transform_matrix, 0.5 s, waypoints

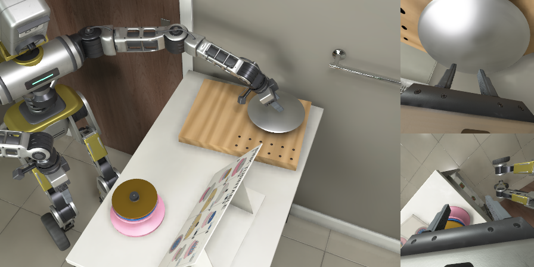R 441 -141 172, 1 1 -100, -100 0 -1, 82. L 561 668 103, 31 52 -80, -86 51 0, 50. Base. Camera 1268 -266 1307, -50 40 -77, 63 78 -1
right matrix: -0.004 -1.000 0.011 0.441 -1.000 0.004 0.008 -0.141 -0.008 -0.011 -1.000 0.172; gripper: 0.082
left matrix: -0.405 -0.861 0.307 0.561 -0.688 0.508 0.518 0.668 -0.602 -0.001 -0.799 0.103; gripper: 0.050
base: 0.000 0.000 0.000

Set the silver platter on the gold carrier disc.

right matrix: 0.008 -1.000 0.004 0.441 -1.000 -0.008 -0.001 -0.140 0.001 -0.004 -1.000 0.172
left matrix: -0.408 -0.860 0.308 0.561 -0.685 0.511 0.519 0.665 -0.604 0.001 -0.797 0.074
